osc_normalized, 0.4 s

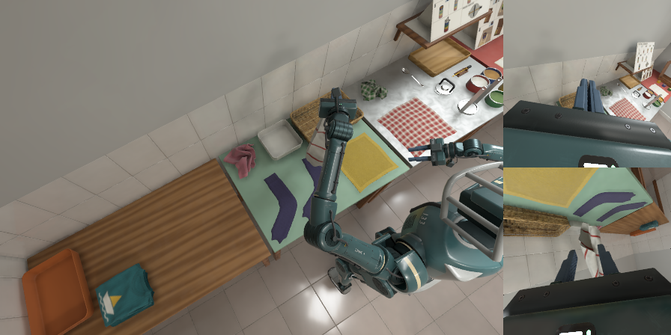R 362 -214 309, 55 65 -53, -76 65 -1, 39. L 603 110 684, 78 -55 -28, -58 -82 0, 3. Base. Camera 156 590 1402, 42 -12 -90, -46 -88 -10

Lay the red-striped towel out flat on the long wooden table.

[0.000, 0.000, 0.000, 0.000, 0.000, 0.000, 0.29, 0.000, 0.000, 0.000, 0.000, 0.000, 0.000, 0.91, 0.029, 0.327, 0.002]
